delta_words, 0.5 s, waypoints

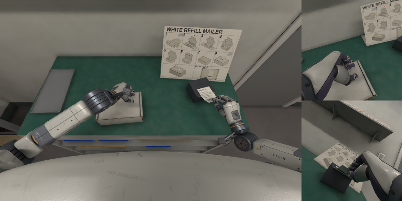R 330 581 336, -25 50 83, -15 -87 48, 0, tips 15 40 124, 20 51 125, 5 51 125, -12 47 120, -28 49 110. L -95 553 339, 42 91 7, 9 3 -100, 23, tips 15 -28 124, 21 -66 126, 4 -66 126, -12 -67 122, -27 -68 109. Base. Head 0 60. Camera 1485, 0 86 50, 100 0 0

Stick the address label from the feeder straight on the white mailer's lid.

R up 79 near 3 tipaway 0 open 1t501511496i500492497m500495498r500500500l500500500 L left 1 down 1 away 1 tipaway 0 open 1t500500500i500500500r500500500l500499500 B500500500
